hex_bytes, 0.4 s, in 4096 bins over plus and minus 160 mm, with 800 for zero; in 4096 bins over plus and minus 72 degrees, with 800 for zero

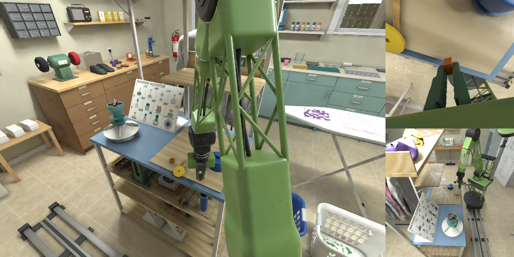R 34 629 548, 0 100 0, 100 0 9, 13. Base. Head -17 33. Camera 667, 0 55 84, 100 0 0

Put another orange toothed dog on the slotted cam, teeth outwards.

B0956565F7FD7FF8CCFFF800800800800800
